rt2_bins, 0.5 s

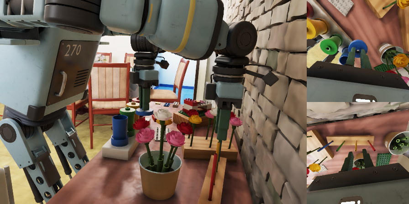R 608 -262 186, 0 -1 -100, 6 -100 1, 28. L 377 -87 177, 3 -1 -100, 62 -79 3, 16. Base. Camera 549 -764 381, -20 94 -26, 98 22 4

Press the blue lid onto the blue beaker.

0 128 128 128 128 128 128 189 75 127 132 115 118 128 231 128 128 128
